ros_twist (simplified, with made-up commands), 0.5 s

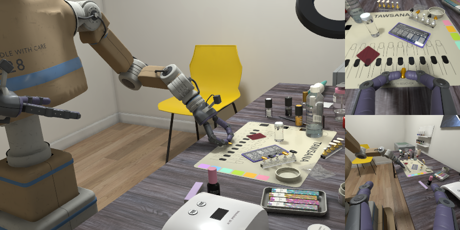R 316 -111 260, 25 91 -34, 96 -28 -4, 126, tips 0 -74 146, 0 74 147. L 478 383 7, 69 1 -72, 0 -100 -1, 7, tips 0 13 131, 0 -10 131. Camera 1012 -661 496, -55 77 -31, 83 55 -9

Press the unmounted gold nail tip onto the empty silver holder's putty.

right_twist: {linear: {x: 0.000, y: 0.001, z: 0.000}, angular: {x: 0.00, y: 0.00, z: 0.00}}
right_gripper: {position: 0.126}
right_thumb: {thumb_x: 0.000, thumb_y: 0.000, thumb_z: 0.000}
right_index: {index_x: 0.000, index_y: 0.000, index_z: 0.000}
left_twist: {linear: {x: 0.091, y: -0.047, z: 0.050}, angular: {x: 0.00, y: 0.00, z: 0.26}}
left_gripper: {position: 0.000}
left_thumb: {thumb_x: 0.000, thumb_y: 0.003, thumb_z: 0.000}
left_index: {index_x: 0.000, index_y: -0.006, index_z: 0.000}
